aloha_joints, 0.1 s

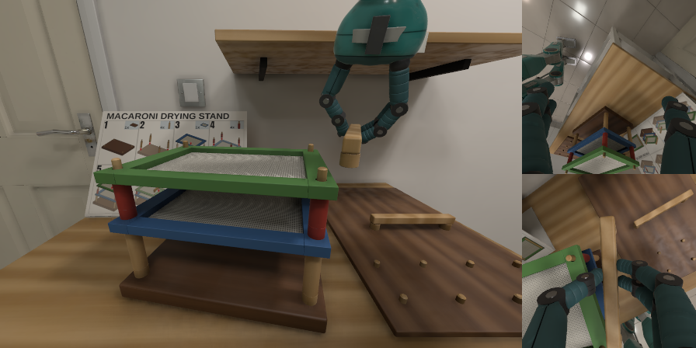R joints 76 79 -46 129 -97 104 27, 405 -292 240, 30 -21 -93, -77 -63 -10, 13, tips 0 -14 145, 12 16 146, -12 17 146. L joints 68 77 -35 95 -77 102 43, 456 323 257, 2 -23 -97, 100 10 0, 126, tips 0 76 146, 12 -74 147, -12 -75 146. Torso joints 482. Base. Head -25 18. Camera 193 -39 262, 86 -40 -30, -42 -91 0
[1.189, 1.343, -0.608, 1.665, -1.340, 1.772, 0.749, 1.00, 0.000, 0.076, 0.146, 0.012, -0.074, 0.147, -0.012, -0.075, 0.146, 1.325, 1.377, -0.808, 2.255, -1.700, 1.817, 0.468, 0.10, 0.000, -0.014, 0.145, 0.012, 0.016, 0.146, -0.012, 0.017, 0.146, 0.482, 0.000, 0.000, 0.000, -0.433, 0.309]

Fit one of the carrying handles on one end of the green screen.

[1.189, 1.344, -0.607, 1.666, -1.339, 1.772, 0.750, 1.00, 0.000, 0.076, 0.145, 0.012, -0.074, 0.147, -0.012, -0.074, 0.147, 1.457, 1.335, -0.881, 2.218, -1.642, 1.784, 0.359, 0.00, 0.000, -0.001, 0.140, 0.012, 0.004, 0.142, -0.012, 0.005, 0.142, 0.481, 0.000, 0.000, 0.000, -0.431, 0.310]
